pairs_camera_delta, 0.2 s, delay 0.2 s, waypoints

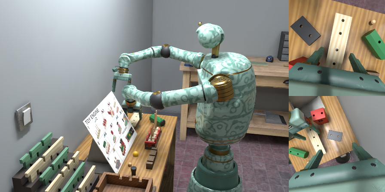R -157 -32 1990, -14 99 3, -91 -14 40, 94. L -69 134 1896, 9 76 64, 97 9 -23, 82. Base. Camera 843, 1 -94 -35

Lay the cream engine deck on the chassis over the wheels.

R: position x=+1 y=+0 z=+0 rotation rx=+0.1 ry=-0.4 rz=+0.0 grip=+1 | L: position x=+2 y=+22 z=+14 rotation rx=-0.3 ry=-0.1 rz=+0.0 | base forward=+0 left=+0 turn_left=+0.0
